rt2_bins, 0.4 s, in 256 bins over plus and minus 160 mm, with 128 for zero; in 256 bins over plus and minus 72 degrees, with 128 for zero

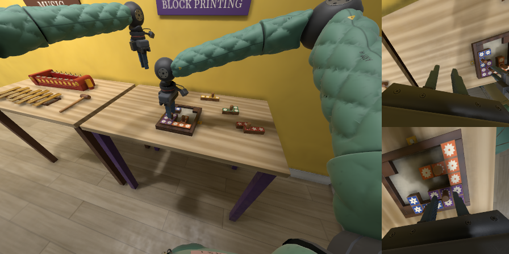R 683 27 70, 0 0 -100, -92 40 0, 37. L 916 155 232, 0 0 -100, -81 -58 0, 30. Camera 148 -9 441, 75 -9 -66, -12 -99 0

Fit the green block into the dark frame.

0 134 88 143 128 128 117 154 128 128 128 128 128 128 186
